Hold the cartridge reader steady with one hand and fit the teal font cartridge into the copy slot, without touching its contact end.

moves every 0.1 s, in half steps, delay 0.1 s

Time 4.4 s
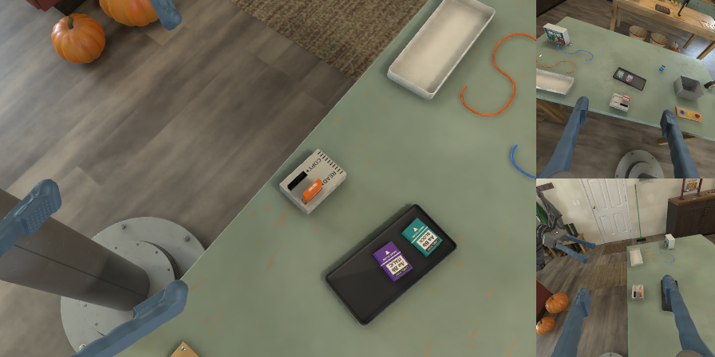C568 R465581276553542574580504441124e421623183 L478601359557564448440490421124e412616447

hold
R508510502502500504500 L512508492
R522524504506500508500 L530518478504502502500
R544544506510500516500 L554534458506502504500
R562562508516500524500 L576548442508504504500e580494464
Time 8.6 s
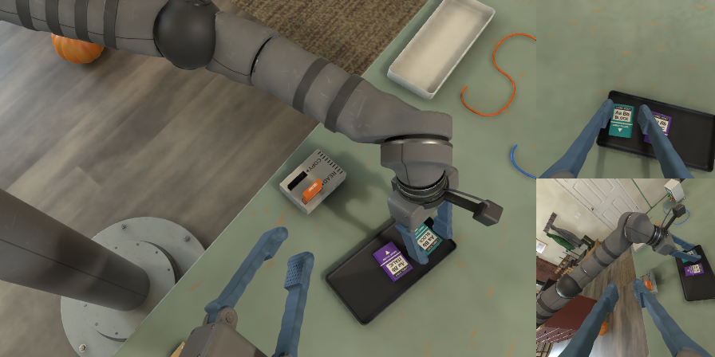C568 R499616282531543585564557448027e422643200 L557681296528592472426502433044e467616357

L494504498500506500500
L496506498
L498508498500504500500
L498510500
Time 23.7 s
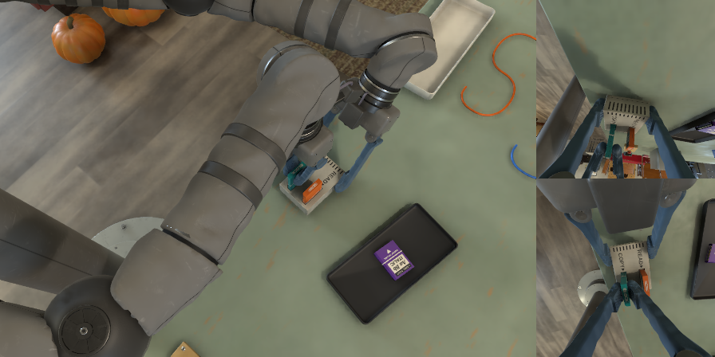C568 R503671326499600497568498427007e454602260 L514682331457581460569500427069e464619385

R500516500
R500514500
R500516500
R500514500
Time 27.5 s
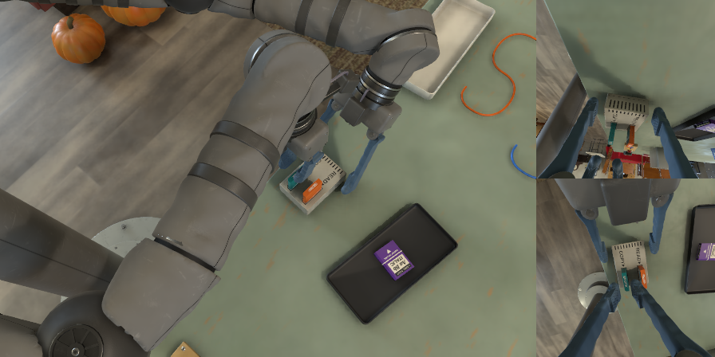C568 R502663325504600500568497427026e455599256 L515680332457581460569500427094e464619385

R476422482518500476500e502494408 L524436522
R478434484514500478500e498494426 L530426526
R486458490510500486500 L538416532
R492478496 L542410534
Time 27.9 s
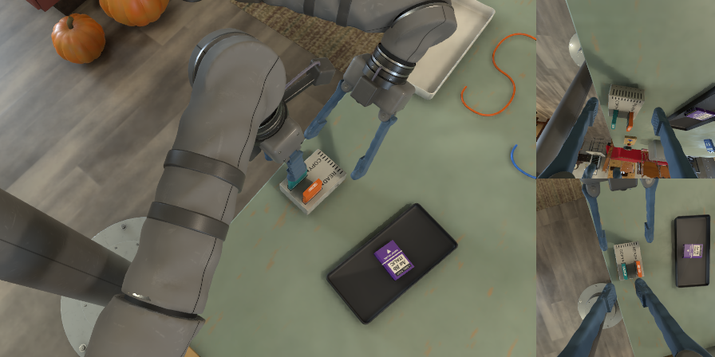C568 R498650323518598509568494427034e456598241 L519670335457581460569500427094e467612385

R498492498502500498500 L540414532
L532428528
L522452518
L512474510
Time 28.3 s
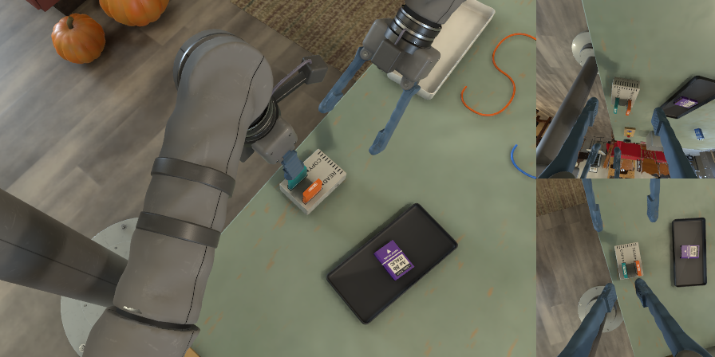C568 R497649322519598510567494426034e456597238 L525658340457581459569500427094e470601379

hold
hold
hold
hold
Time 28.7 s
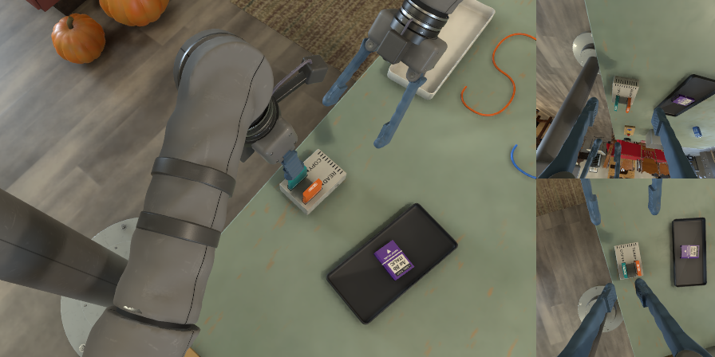C568 R497649322519598510567494426034e456597238 L526656341457581460569500427094e471598376

hold
hold
hold
hold
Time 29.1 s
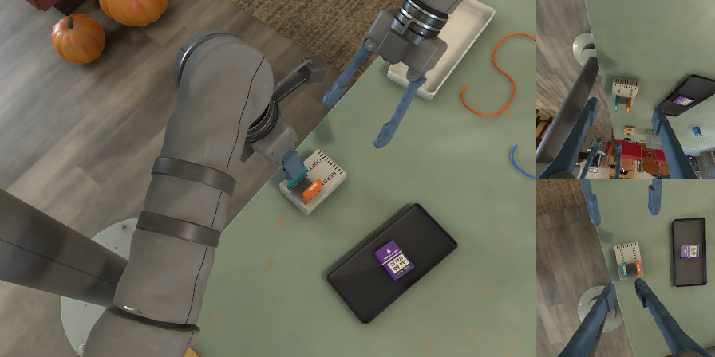C568 R497649322519598510567494426034e456597238 L526656341457581460569500427094e471598376

hold
hold
hold
hold
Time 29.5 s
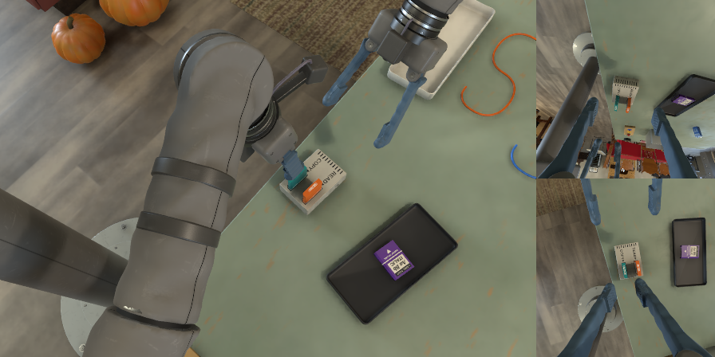C568 R497649322519598510568494426034e456597238 L526656341457581460569500427094e471598376

done
